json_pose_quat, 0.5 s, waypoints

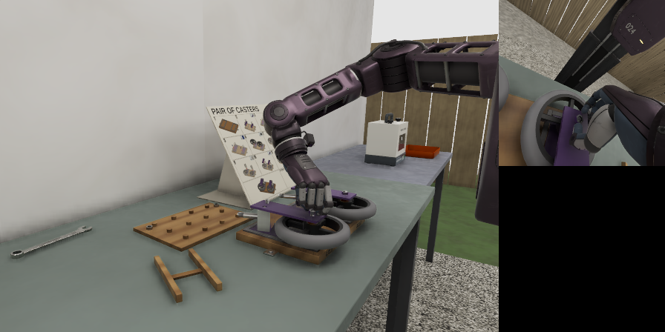R 414 -54 78, 0 0 -100, -99 17 0, 11, tips 14 23 91, 14 56 92, 5 36 62, -8 33 55, -18 33 50. Base. Camera 18 457 307, 73 -65 -21, -66 -75 1
{"arm": {"position": [0.414, -0.054, 0.078], "rotation": [0.001, 0.645, -0.764, -0.001], "gripper": 0.011, "thumb": [0.014, 0.023, 0.091], "index": [0.014, 0.056, 0.092], "middle": [0.005, 0.036, 0.062], "ring": [-0.008, 0.033, 0.055], "little": [-0.018, 0.033, 0.050]}, "base": [0.000, 0.000, 0.000]}

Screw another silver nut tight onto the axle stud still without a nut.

{"arm": {"position": [0.413, -0.055, 0.079], "rotation": [0.001, 0.644, -0.765, 0.001], "gripper": 0.004, "thumb": [0.014, 0.028, 0.091], "index": [0.015, 0.051, 0.092], "ring": [-0.009, 0.034, 0.054]}}
